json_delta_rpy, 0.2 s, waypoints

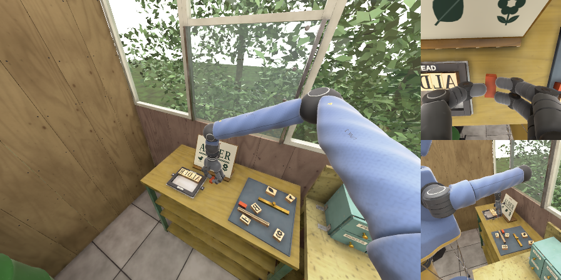R 728 63 930, -1 -1 -100, -45 -89 1, 15, tips 0 -20 159, 15 18 160, -15 18 160. Camera 146 7 1658, 81 10 -58, 12 -99 0

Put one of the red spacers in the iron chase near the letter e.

{"arm": {"position": {"x": 2.3, "y": 116.1, "z": 0.7}, "rotation": {"roll": 0.1, "pitch": 0.0, "yaw": -1.1}, "grip": 0.00, "thumb": {"thumb_x": 0.0, "thumb_y": 4.6, "thumb_z": -2.6}, "index": {"index_x": 0.0, "index_y": -3.4, "index_z": -1.7}, "middle": {"middle_x": 0.0, "middle_y": -3.4, "middle_z": -1.7}}}
